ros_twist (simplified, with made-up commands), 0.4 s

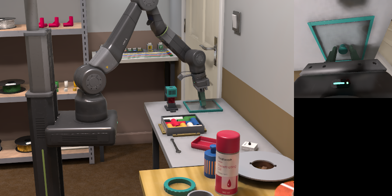R 586 157 27, 17 2 -99, -9 100 0, 40. Base. Camera 285 -1876 654, 1 96 -28, 100 -2 -2

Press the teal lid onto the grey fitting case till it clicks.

twist: {linear: {x: 0.000, y: -0.002, z: -0.003}, angular: {x: 0.00, y: 0.00, z: 0.00}}
gripper: {position: 0.000}
cmd_vel: {linear: {x: 0.000, y: 0.000}, angular: {z: 0.000}}
